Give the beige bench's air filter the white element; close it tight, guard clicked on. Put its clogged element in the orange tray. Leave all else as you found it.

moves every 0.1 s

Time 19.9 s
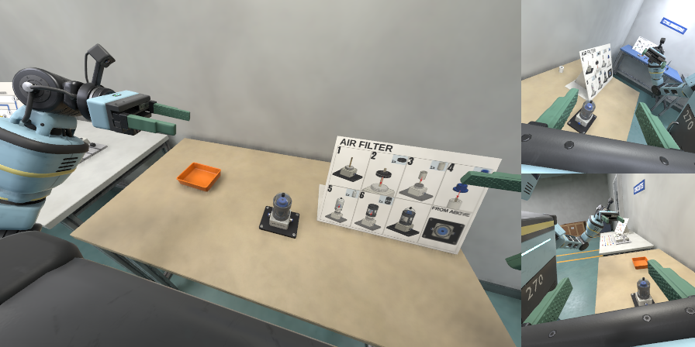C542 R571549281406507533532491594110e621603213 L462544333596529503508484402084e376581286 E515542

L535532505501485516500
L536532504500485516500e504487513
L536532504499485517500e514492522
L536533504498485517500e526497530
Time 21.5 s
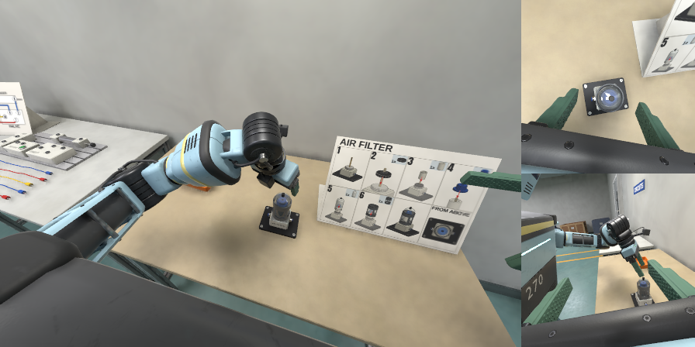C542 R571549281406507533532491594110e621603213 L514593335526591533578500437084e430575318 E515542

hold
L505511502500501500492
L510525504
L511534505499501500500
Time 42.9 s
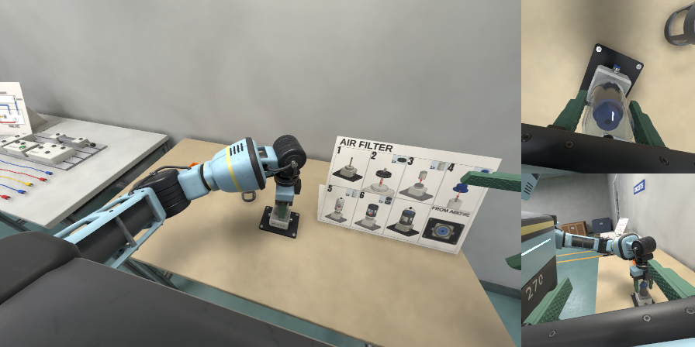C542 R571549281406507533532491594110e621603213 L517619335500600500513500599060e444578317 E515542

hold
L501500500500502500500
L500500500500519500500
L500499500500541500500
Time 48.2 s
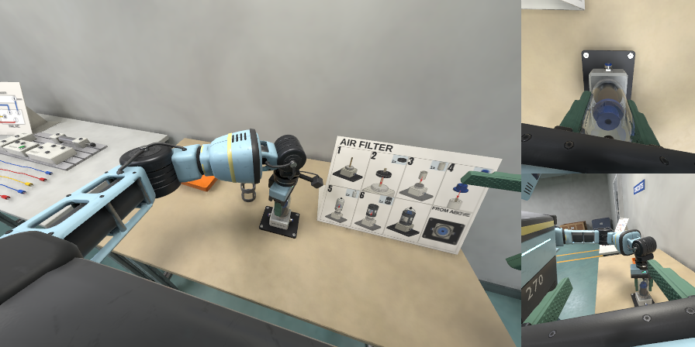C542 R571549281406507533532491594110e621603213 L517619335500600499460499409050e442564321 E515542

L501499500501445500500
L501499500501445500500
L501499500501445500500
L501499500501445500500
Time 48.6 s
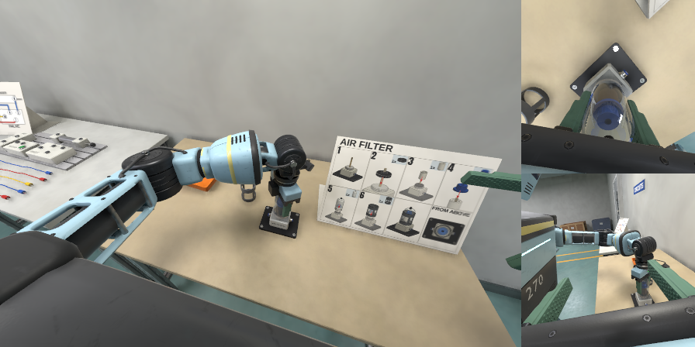C542 R571549281406507533532491594110e621603213 L517619335500600499540499408050e442567320 E515542

L501499500501446500500
L500499501501446500500
L500499501501446500500
L500499501501445500500
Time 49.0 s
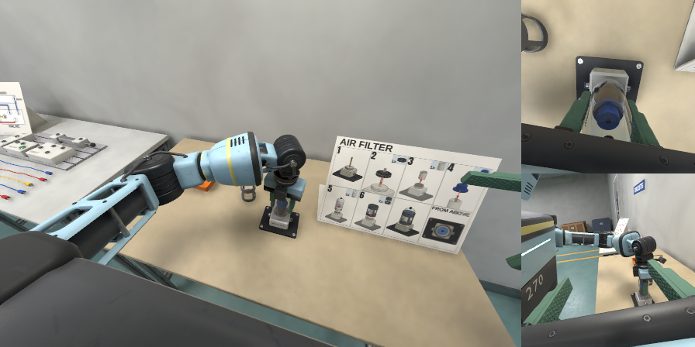C542 R571549281406507533532491594110e621603213 L517619335500600499594500467050e442570320 E515542

L500499500501445500500
L500499500501445500500
L500499500500445500500
L500499500500446500500
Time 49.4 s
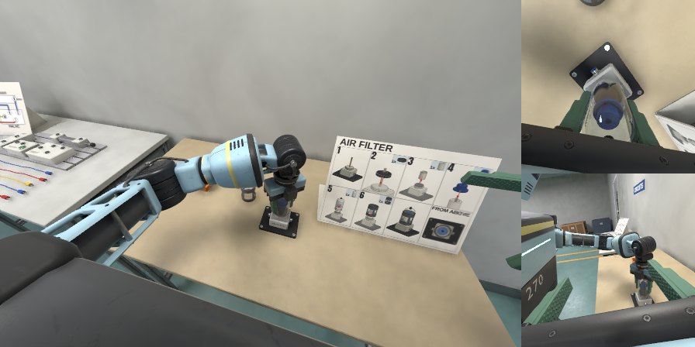C542 R571549281406507533532491594110e621603213 L517619335500600499588500547050e442573318 E515542

L500499500500446500500
L500499500500445500500
L500499500500447500500
L500499500500464500500
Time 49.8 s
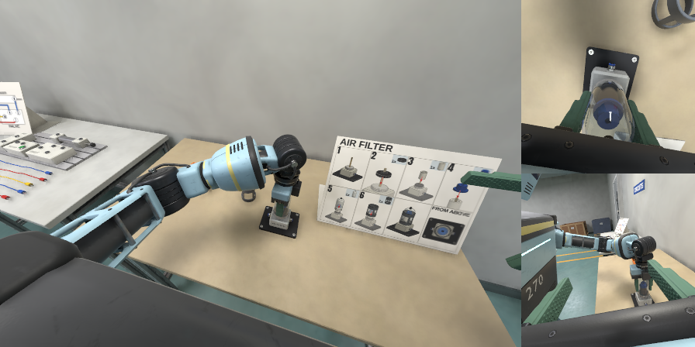C542 R571549281406507533532491594110e621603213 L517619335500600500526500597050e443577317 E515542

L500499500500486500500
hold
hold
L500499500500500500514
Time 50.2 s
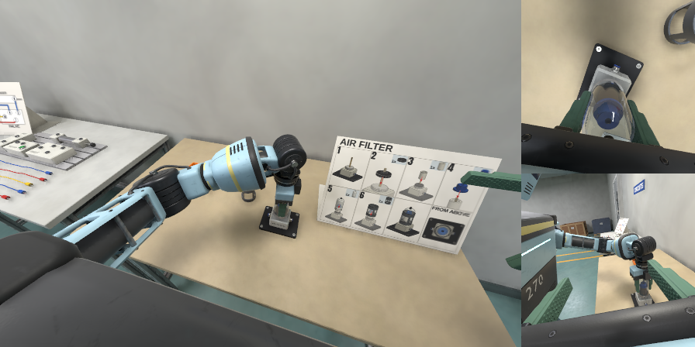C542 R571549281406507533532491594110e621603213 L517619335500600500514500599050e444578317 E515542

L500499500500500500510
hold
hold
L500500499500508500500
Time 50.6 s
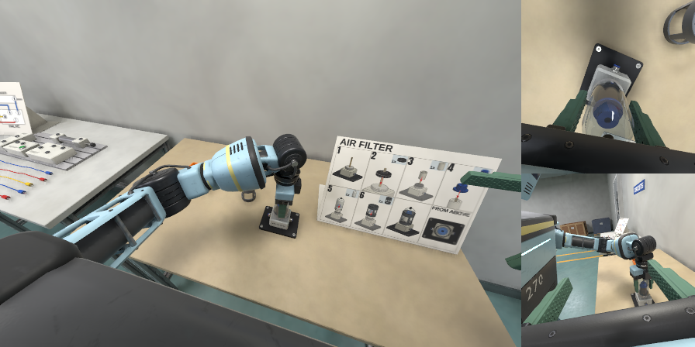C542 R571549281406507533532491594110e621603213 L517618335500600500515500599060e444578317 E515542

L500500500500528500500
L500500500500545501500
L500500500500551501500
L500500500500552500500
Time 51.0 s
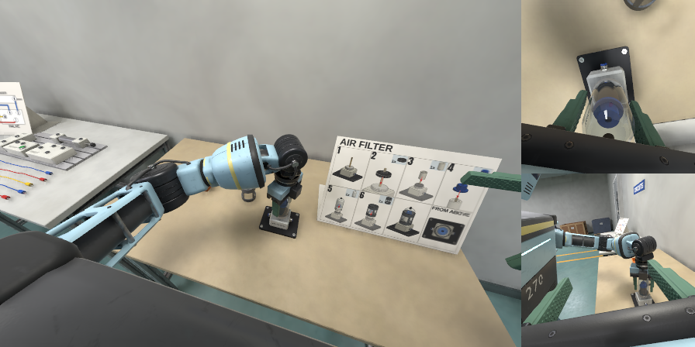C542 R571549281406507533532491594110e621603213 L517618335499600500573501569060e443575318 E515542

L499499501500552500500
L499499501500552500500
L500500500500552500500
L501500500500552500500
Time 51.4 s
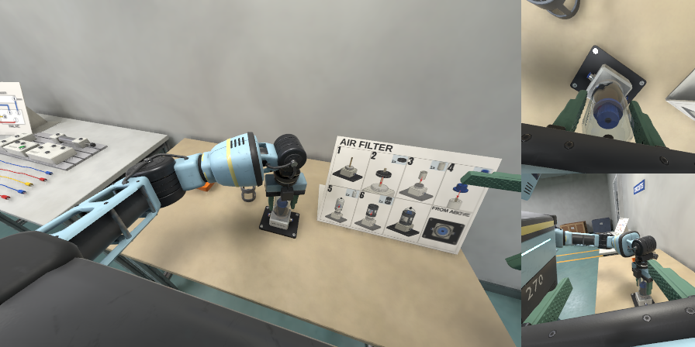C542 R571549281406507533532491594110e621603213 L517618335500600500600500497060e442571319 E515542

L500500500500552500500
L500499500500544500500
L500500500500524500500
L500500500
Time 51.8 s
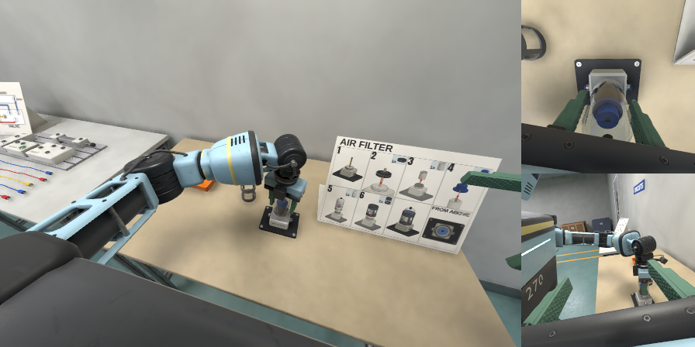C542 R571549281406507533532491594110e621603213 L517618335500600500586500449060e442568320 E515542

hold
hold
L500500500500500500460
L500500500500500500460
L500500500500500500460
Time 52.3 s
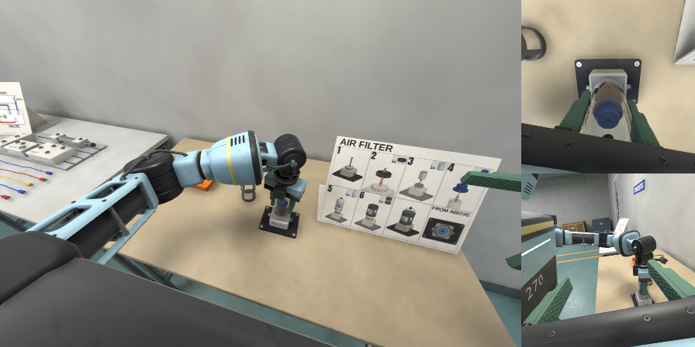C542 R571549281406507533532491594110e621603213 L517618335500600500586500449050e442568320 E515542

L500500500500500500490
L500500500500492500490
L500500500500472500490
L500499500500455500500
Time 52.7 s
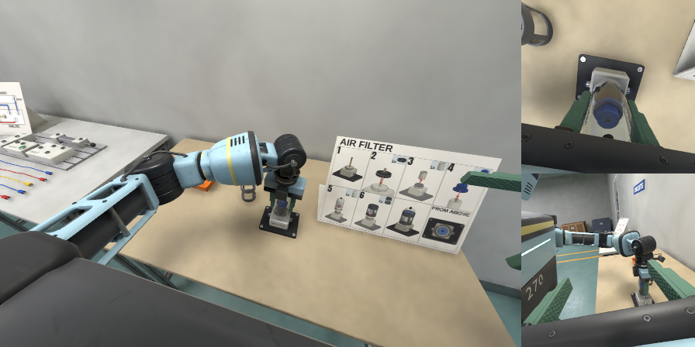C542 R571549281406507533532491594110e621603213 L517618335500600500597500475050e442569320 E515542

L500499500500449500500
L500499500500449499500
L500498500500449499500
L500498500500449499500
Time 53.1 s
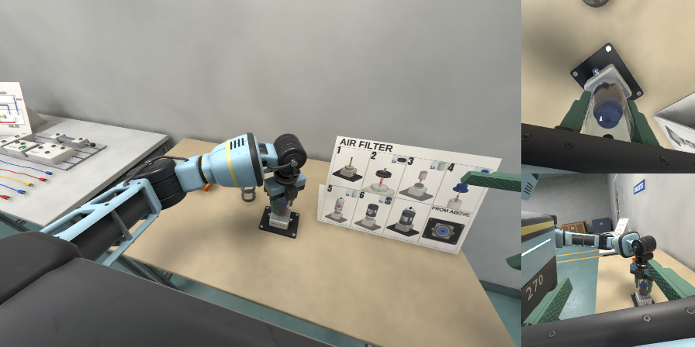C542 R571549281406507533532491594110e621603213 L517618335499600500587501549050e442572319 E515542

L500498500500449499500
L501497500500449499500
L501497500500449499500
L500497500500456499500
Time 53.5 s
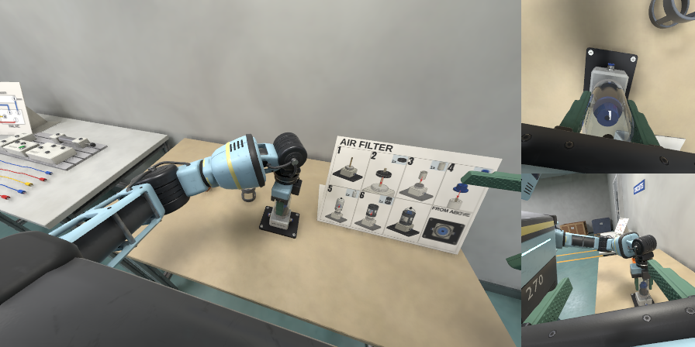C542 R571548281406507533532491594110e621603213 L517617335500600499537501593050e444576318 E515542

L500500499500476500500
hold
L500500500
hold
L500497500
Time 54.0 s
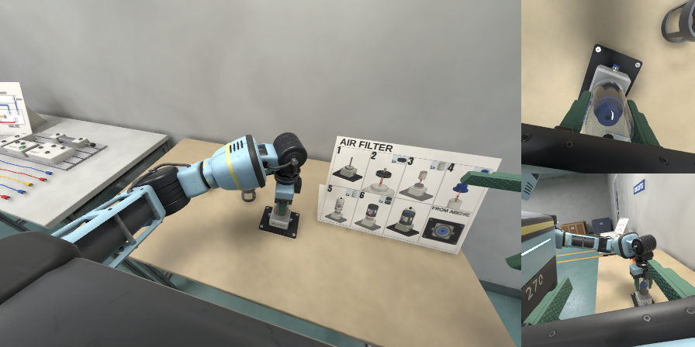C542 R571549281406507533532491594110e621603213 L517617335500600499517501599050e444577317 E515542

L500489500
L500480500
L500471500e501480506
L500466499500501500500e499469509
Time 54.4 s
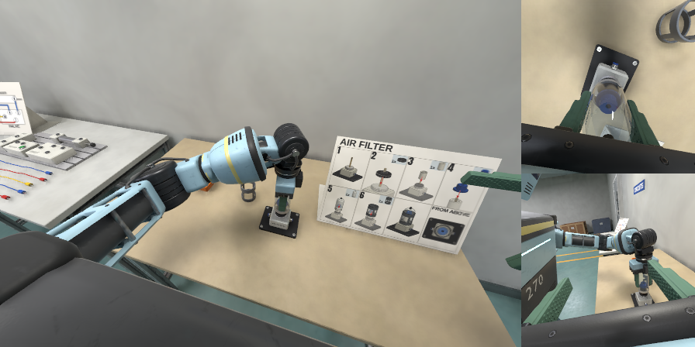C542 R571549281406507533532491594110e621603213 L517609335500600500517500599050e444572319 E515542

L500466500500504500500e497463509
L494472500500512500500e491463507
L483480501500524500500e479470505
L472492500500535500500e468479503
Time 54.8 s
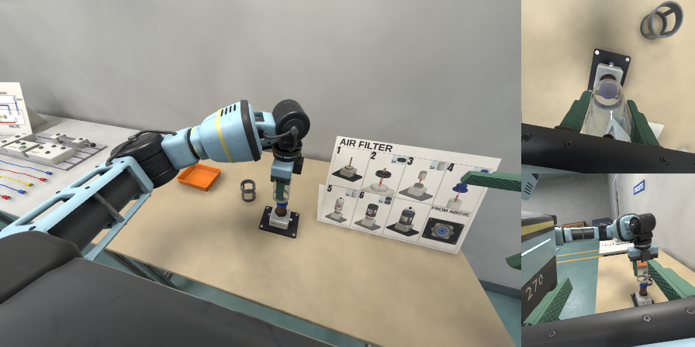C542 R571549281406507533532491594110e620603213 L514597335500600500536500593050e439557322 E515542

L463505500499544500500e461492500
L459513500500549500500
L461520500500550500500
L464525500500550501500
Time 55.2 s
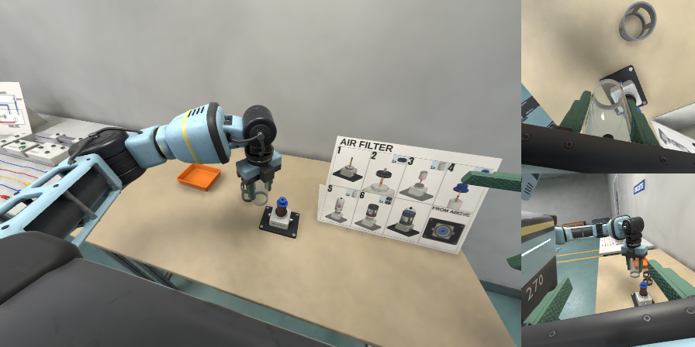C542 R571548281406507533532491594110e621603213 L497602335501600500588500548050e422556321 E515542

L468527500500547501500
L473526500500543500500
L478525500500539500500
L483524500500534501500
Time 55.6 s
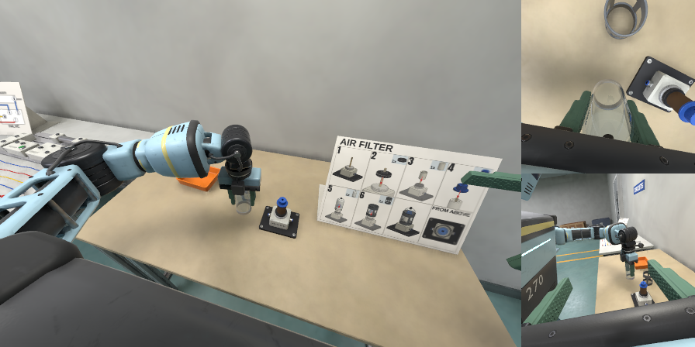C542 R571548281406507533532491594110e621603213 L485614335500600499599500484050e410561317 E515542

L487523500500530501500
L490522500500528500500
L493521500500525499500
L495520500500523500500
